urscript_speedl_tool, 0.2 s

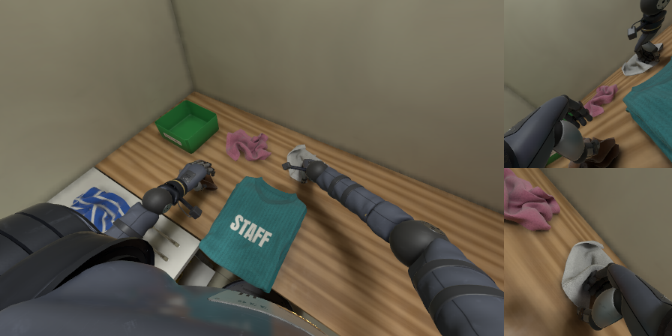R 224 726 469, 0 100 0, 24 0 97, 28, tips 15 25 124, 21 69 125, 4 68 125, -12 69 122, -28 71 109. L -163 616 386, 14 91 39, -46 41 -79, 35, tips 15 -22 124, 21 -72 126, 4 -72 125, -12 -72 122, -27 -75 109. Base. Head 20 54. Camera 749, 0 81 58, 100 0 0

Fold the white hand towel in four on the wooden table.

speedl(in_tool([0.000, 0.001, 0.026, 0.00, 0.00, 0.00]), a=5) # right
rq_move(179) # right
set_thumb([0.000, 0.000, 0.000]) # right
set_index([0.000, 0.000, 0.000]) # right
set_middle([0.000, 0.000, 0.000]) # right
set_ring([0.000, 0.000, 0.000]) # right
set_little([0.000, 0.000, 0.000]) # right
speedl(in_tool([0.000, 0.000, 0.000, 0.00, 0.00, 0.00]), a=5) # left
rq_move(162) # left
set_thumb([0.000, 0.000, 0.000]) # left
set_index([0.000, 0.000, 0.000]) # left
set_middle([0.000, 0.000, 0.000]) # left
set_ring([0.000, 0.000, 0.000]) # left
set_little([0.000, 0.000, 0.000]) # left
set_base([0.000, 0.000, 0.00])
set_head([0.00, 0.00])
